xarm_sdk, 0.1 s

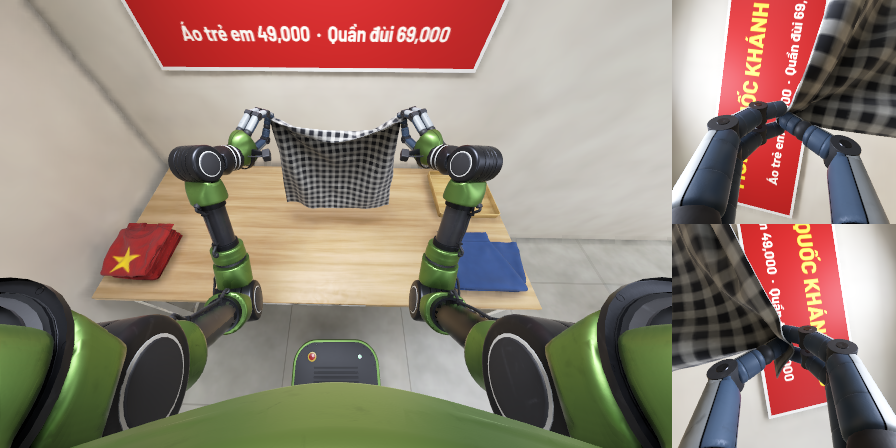R 658 -184 1373, 89 42 18, -17 -7 98, 0, tips 0 -4 141, 12 3 144, -12 5 143. L 659 178 1371, 89 -42 17, 15 -7 -99, 0, tips 0 4 141, 12 -6 144, -12 -5 144. Base. Head 0 57. Camera 102 -5 1719, 54 0 -84, 0 -100 0
right.set_servo_cartesian([658.2, -184.1, 1373.1, 79.4, 0.4, 115.3])
right.set_gripper_position(0)
right.move_thumb(0.0, -3.7, 140.9)
right.move_index(11.5, 3.5, 143.6)
right.move_middle(-11.5, 4.7, 143.2)
left.set_servo_cartesian([658.6, 178.0, 1371.4, -80.3, -0.2, -114.9])
left.set_gripper_position(0)
left.move_thumb(0.0, 3.8, 141.0)
left.move_index(11.5, -5.7, 143.8)
left.move_middle(-11.5, -5.3, 143.7)
base.move(0.0, 0.0, 0.0)
head.move(0.0, 57.4)

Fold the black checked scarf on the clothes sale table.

right.set_servo_cartesian([659.4, -181.2, 1372.9, 79.5, 0.5, 115.3])
right.set_gripper_position(2)
right.move_thumb(0.0, 15.7, 128.3)
right.move_index(11.5, -12.1, 134.6)
right.move_middle(-11.5, -11.5, 135.2)
left.set_servo_cartesian([659.8, 180.9, 1370.4, -80.2, -0.3, -115.0])
left.move_thumb(0.0, -17.2, 128.0)
left.move_index(11.5, 12.2, 134.5)
left.move_middle(-11.5, 11.4, 135.3)
base.move(-0.3, -0.4, 0.0)
